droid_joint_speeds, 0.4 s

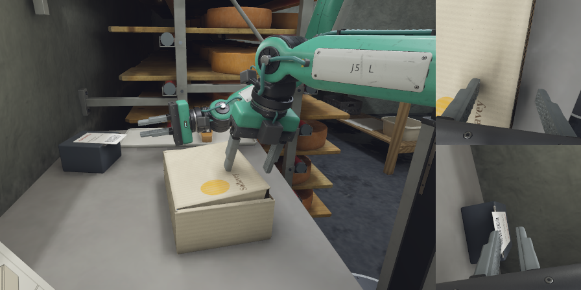R joints 4 17 -24 73 -109 -22 43, 652 -256 106, 100 1 -10, 10 -4 99, 20. L joints 28 22 -66 98 33 -73 -29, 463 10 102, 14 -24 -96, -99 2 -15, 72. Torso joints 931. Base. Camera 656 483 337, -25 -90 -36, -97 26 1

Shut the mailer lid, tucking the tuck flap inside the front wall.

[0.00, 0.00, 0.00, 0.00, 0.00, 0.00, 0.00, 0.82, -0.03, -0.01, -0.02, -0.09, -0.02, 0.09, -0.03, 0.35, 0.000, 0.000, 0.000, 0.000]
